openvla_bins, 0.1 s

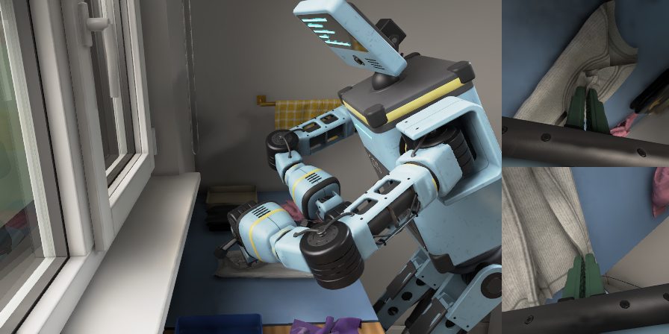R 226 241 1315, 0 54 84, 6 -84 54, 4. L -7 251 1275, 2 61 79, -41 -72 56, 5. Base. Camera 1416, -3 -95 -30

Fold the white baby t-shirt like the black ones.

128 128 128 128 128 128 0 128 129 130 128 128 128 16 128 128 128
